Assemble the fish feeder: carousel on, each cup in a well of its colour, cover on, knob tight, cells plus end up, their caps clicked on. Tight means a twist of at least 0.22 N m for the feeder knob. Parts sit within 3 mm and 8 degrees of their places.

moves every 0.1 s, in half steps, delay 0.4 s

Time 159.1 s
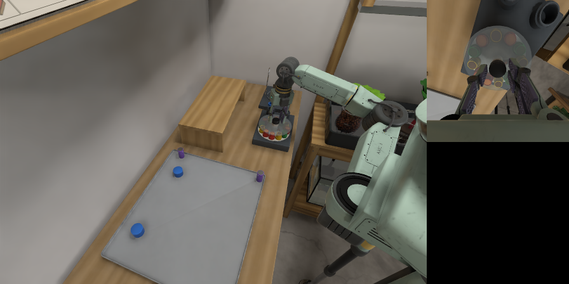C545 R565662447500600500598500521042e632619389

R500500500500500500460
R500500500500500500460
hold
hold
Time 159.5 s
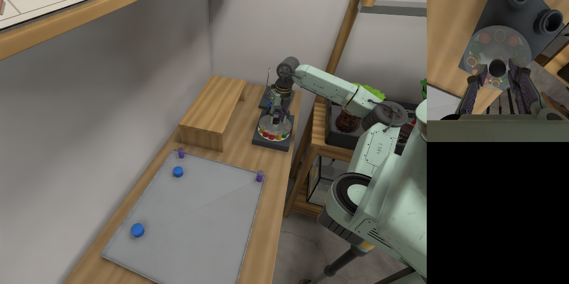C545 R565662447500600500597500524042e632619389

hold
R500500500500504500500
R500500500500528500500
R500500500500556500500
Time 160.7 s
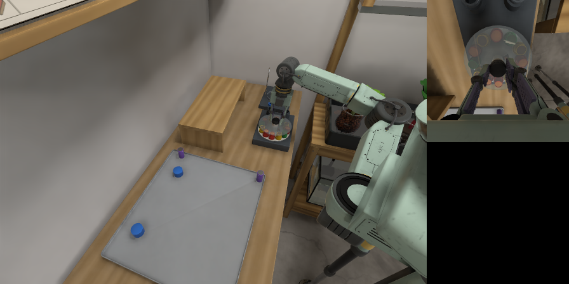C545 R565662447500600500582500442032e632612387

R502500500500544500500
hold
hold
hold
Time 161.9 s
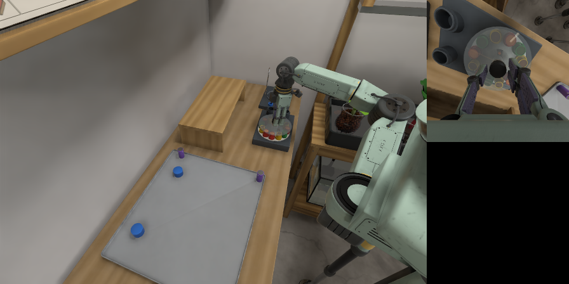C545 R565663447500600500509500400042e631610386

R479440452500488500497e503496496
R467452420500486500500e511504494
R458470399500482500500e514498488
R452484384500480500500e512490486
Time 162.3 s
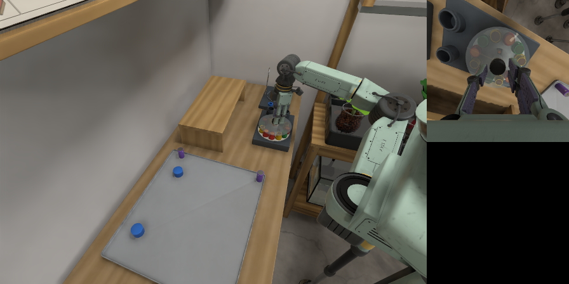C545 R564657446500600500511500401042e631607385

R449494379498480500500e508490489
R450500384498480500500
R450508384498478500500
R451514380498478500500e488506512
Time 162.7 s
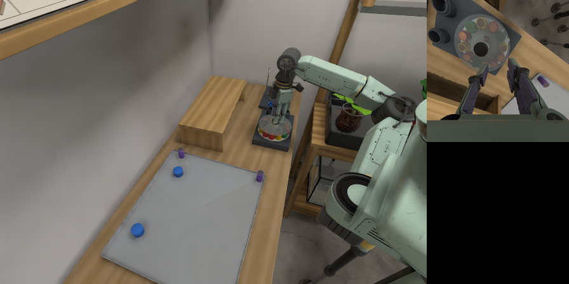C545 R557648429500600501522501402039e634606383

R452530386496480499500e485516522
R453550392496480501500e478514523
R462566414498482502500e481514521
R476574440498484502500e487522522
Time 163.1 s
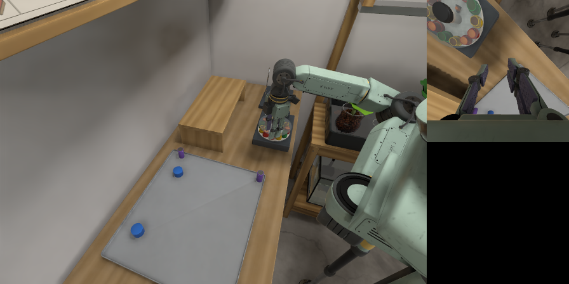C545 R549648408500600501534501406039e634604382

R487572466498486502500e491526519
R494554487498492502500e498522512
R497532495498496500500e497516510
R498514498
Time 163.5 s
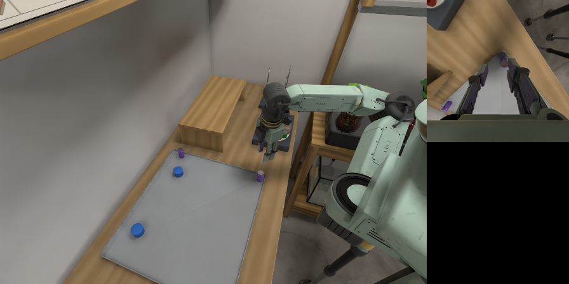C545 R540657387500600501546501411039e630606386

hold
hold
hold
R502516500
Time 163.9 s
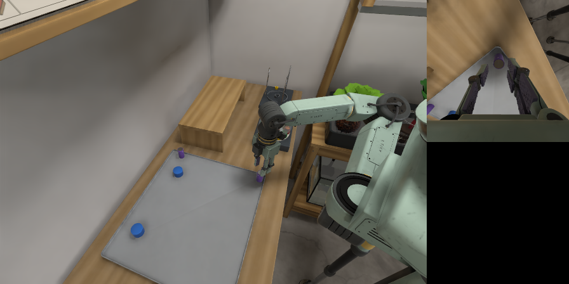C545 R538669382500600500552500415039e628611389

R502532500
R502534498
R500524498500500502479
R500514500
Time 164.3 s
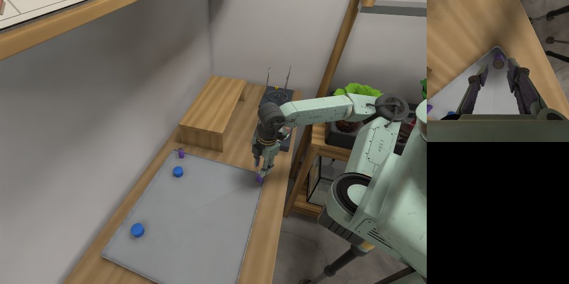C545 R538669382500600500552500415039e628611389

hold
hold
hold
hold
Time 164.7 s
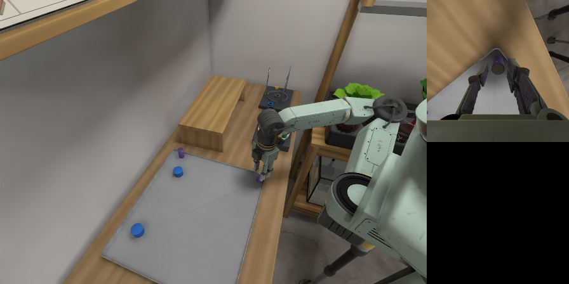C545 R539675382500600500552500415034e629614390

hold
R500498500500500500493
R500496500500500500504
R500482500
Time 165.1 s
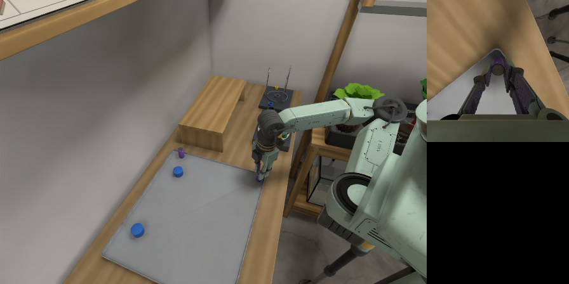C545 R538676382500600500552500415024e629614390

R500464500
R501432504
R504406515500502498500e500468486
R511390536500504498500e502470484
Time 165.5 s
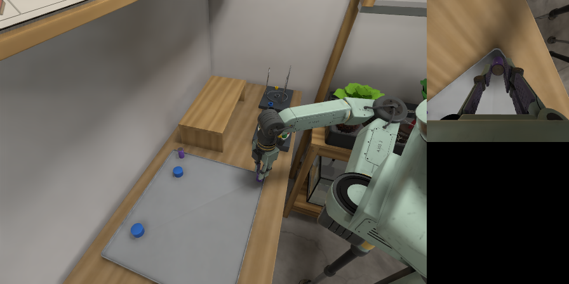C545 R538674382499600500552500415024e629613389

R517392561
R527412593500504500500
R534444614500504500500
R541472633500504500500
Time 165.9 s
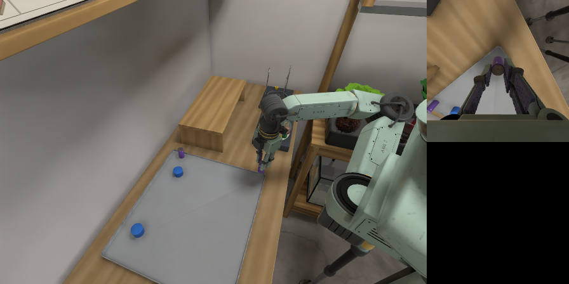C545 R539660384500600500552500414024e629609387

R541492635500504498500
R541500637502504498500e489520519
R541502639504504499500e482522524
R541504637504506501500
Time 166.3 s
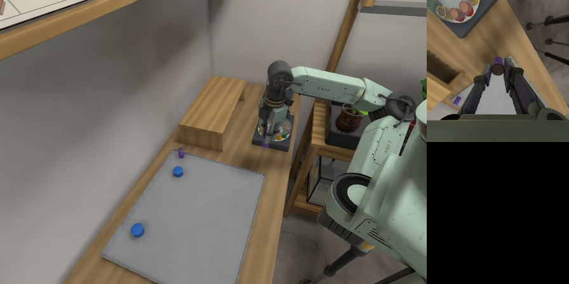C545 R546643407499600499549499413024e630606385

R541504635502506498500
R541502639502504498500
R541504639502504498500
R541514637504504499500
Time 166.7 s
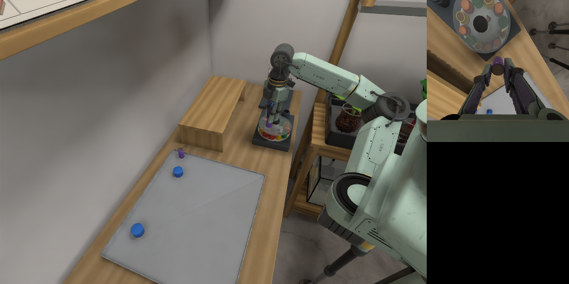C545 R553643432500600499547499412024e628610389

R538526629504504499500
R532544604
R520556570504502499500
R511552536504502499500
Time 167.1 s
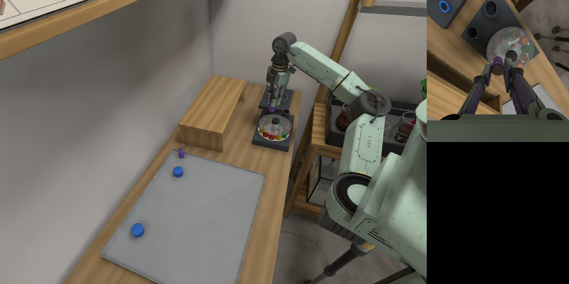C545 R561643459499600498544498410024e618611395

R504538515502502498500
R499522504
R500510502
R500502500
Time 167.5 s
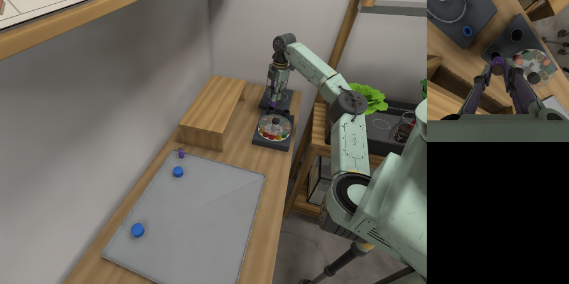C545 R566653479499600499542500409024e606616401

hold
hold
R500502500
R498506500
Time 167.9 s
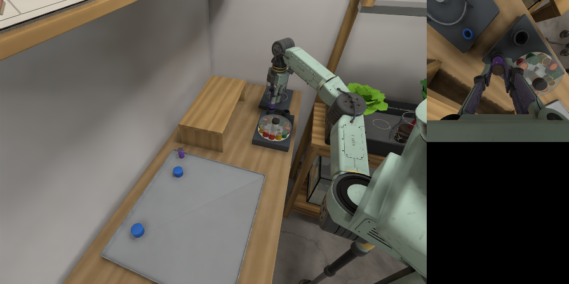C545 R566656479500600500542500409024e607618402

R498512500
R498520500
R500526500
R502530500
R502526500
